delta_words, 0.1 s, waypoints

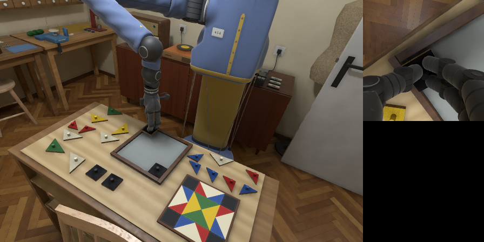R -87 603 747, 0 100 0, 41 0 -91, 1, tips 0 -13 176, 15 8 178, -15 14 178. Base. Camera 663, 6 60 80, 100 -9 0

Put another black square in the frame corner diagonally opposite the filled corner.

R right 2 down 5 tipaway 0 close 1t500502499i500500500m500496499 B500501500
